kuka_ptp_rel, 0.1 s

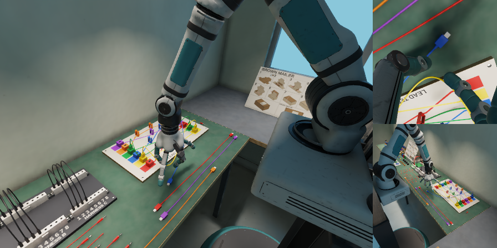R joints -13 36 123 -2 23 13, 463 88 848, -4 -2 -100, 100 1 -4, 90, tips 0 -21 147, 110 -35 130, 12 17 147, -69 96 129, -112 -36 129. Torso joints 735. Base. Camera 162 532 1367, 41 -74 -54, -85 -52 7

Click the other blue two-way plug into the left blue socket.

PTP_REL {A1 -0.18, A2 1.93, A3 -0.58, A4 0.13, A5 -1.31, A6 0.79}
GRIP(89.9)
